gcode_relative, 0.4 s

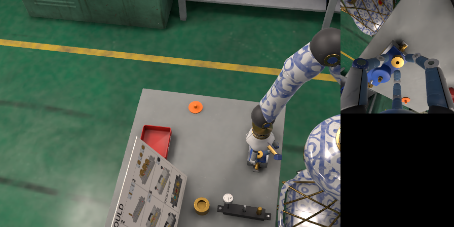R 381 44 80, -1 -1 -100, 97 24 -1, 43, tips 0 -29 146, 25 15 146, -26 14 146. Base. Camera 417 793 1558, 17 -50 -85, -98 -19 -9

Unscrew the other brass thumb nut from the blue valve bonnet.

G91 G1 X-1.8 Y0.0 Z0.0 A-0.2 B-0.8 C-46.0 S42.9
